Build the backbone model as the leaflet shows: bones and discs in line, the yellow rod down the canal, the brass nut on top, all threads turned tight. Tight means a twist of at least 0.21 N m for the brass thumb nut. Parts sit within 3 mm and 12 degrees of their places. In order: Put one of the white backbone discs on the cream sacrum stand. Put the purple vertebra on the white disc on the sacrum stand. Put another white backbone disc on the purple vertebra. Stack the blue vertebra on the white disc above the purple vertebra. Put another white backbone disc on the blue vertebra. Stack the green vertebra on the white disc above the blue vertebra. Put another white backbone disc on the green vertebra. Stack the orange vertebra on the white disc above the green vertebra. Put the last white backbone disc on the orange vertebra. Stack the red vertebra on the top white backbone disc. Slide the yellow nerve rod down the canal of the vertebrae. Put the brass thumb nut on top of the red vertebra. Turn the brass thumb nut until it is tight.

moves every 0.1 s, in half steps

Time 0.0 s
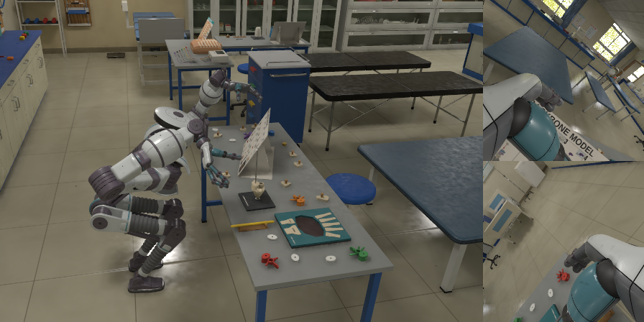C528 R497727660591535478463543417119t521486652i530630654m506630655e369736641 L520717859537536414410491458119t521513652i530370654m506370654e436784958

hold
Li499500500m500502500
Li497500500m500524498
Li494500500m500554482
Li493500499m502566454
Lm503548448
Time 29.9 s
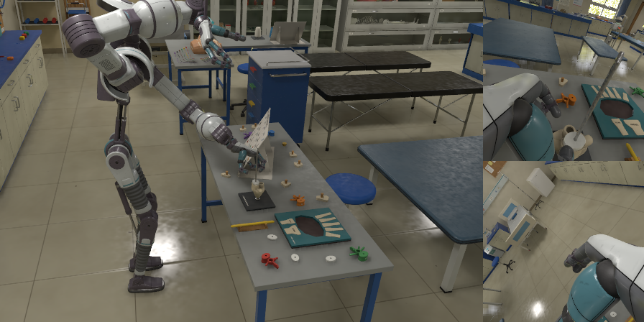C528 R497599660591535478463542417119t521486652i530630654m506630655e368585634 L523764727522573435406497465034t522479639i523405640m509445593e436738856

L476420582506512510500e519454589
L477424589509514513500e520448594
L479428595510514515500e519442595
L480434599510516515500e515440596
L483440602509516513500e506438598
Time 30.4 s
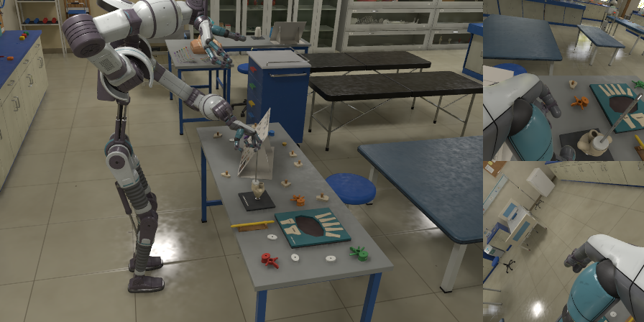C528 R497599660591535478463542417119t521486652i530630654m506630655e368585634 L517747747510578438404491473034t523479639i523405641m509445593e440726879

L483446605508516512500e498440598
L485450608508514509500e489440597
L488456611508514509500e481442596
L491464614505514509500e472444596
L493466617504514507500
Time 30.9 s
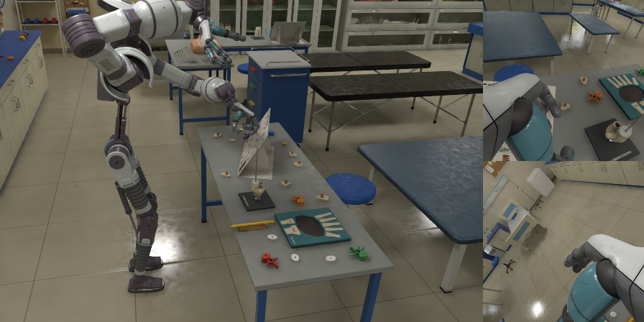C528 R497599660591535478463543417119t521486652i530630654m506630655e368585634 L513734776496583444402484485034t523479639i523405641m509445593e436712903

L495474619504512507500
L496478620504512505500
L497486622503512503500e439454585
L499492620498512501500e433456582
L502496621497512500500e430460575
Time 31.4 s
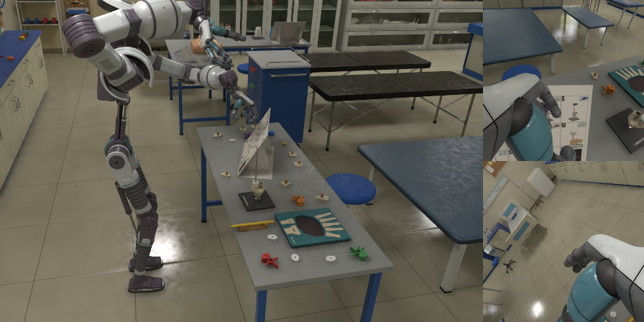C528 R497599660591535478463542417119t521486652i530630654m506630655e367585634 L511730803488584447402482493034t523479639i523405641m509445593e422701924

L504504621499510498500e430466566
L507506621499510498500
L506512619499510498500
L507518618497510497500
L509522617496510495500
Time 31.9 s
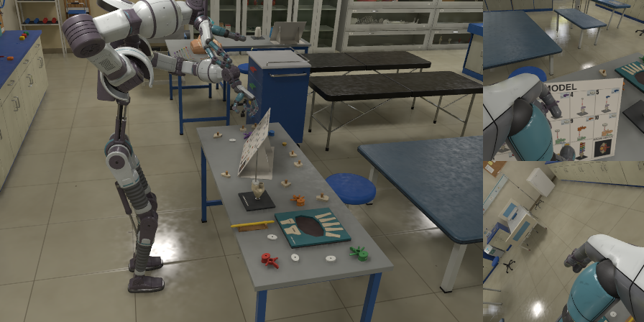C528 R497599660591535478463542417119t521486652i530630654m506630655e368585634 L512732836484583447401484503034t523479639i523405641m509445593e405694938

L512526617499512496500
L513530616499512496500e457484524
L515536612499512496500e466488519
L517542610500510494500
L518548609500512494500
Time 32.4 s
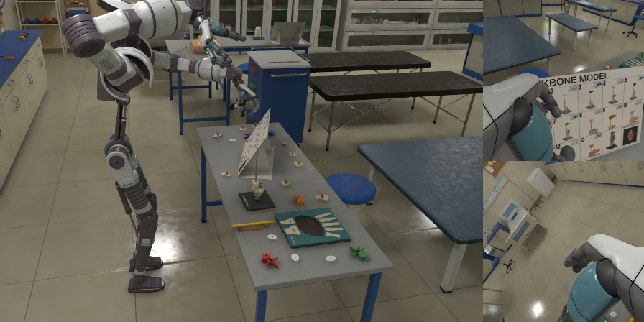C528 R497599660591535478463542417119t521486652i530630654m506630655e368585634 L516740864482583447402488514034t523479639i523405641m509445593e395691944

L520548608502512493500
L520552605502512493500
L521558601502512493500
L522564598502512493500
L523568594505512493500e523524480
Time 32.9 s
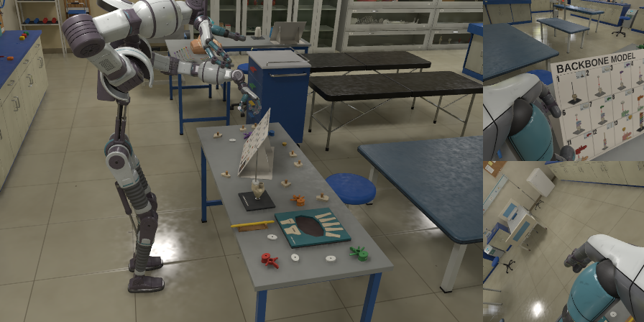C528 R497599660591535478463542417119t521486652i530630654m506630655e368585634 L521754890481584450403493524034t523479639i523405641m509445593e394696942

L525574590505514493500e530524477
L525576587505514493500e540526470
L523584578505512493500e545532463
L524584570506512492500e550530459
L522580558506512492500
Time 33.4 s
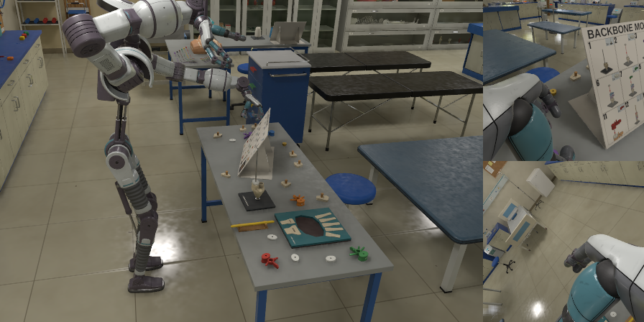C528 R497599660591535478463542417119t521486652i530630654m506630655e367585634 L526773911481587454406498535034t523479639i523405641m509445593e404703934

L517580547506510495500
L513570531
L511562519503502497500
L505550509
L501538502
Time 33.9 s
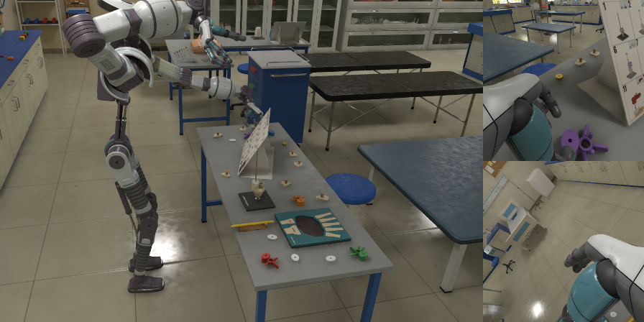C528 R497599660591535478463542417119t521486652i530630654m506630655e368585634 L529790919482588456408501540034t523479639i523405641m509445593e415710924

L499522498
hold
hold
hold
L499514493
